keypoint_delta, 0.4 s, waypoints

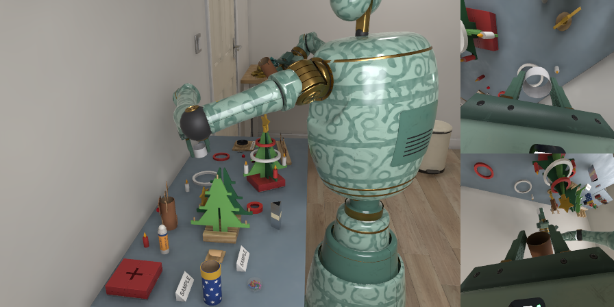R 163 379 1544, -66 59 -46, 57 0 -82, 45. L -130 570 1331, 14 98 11, -94 17 -30, 49. Base. Camera 1484, -2 40 92, 100 4 0

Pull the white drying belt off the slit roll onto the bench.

R500500500503500496497500503 L472576457492497469467511502 B500500500
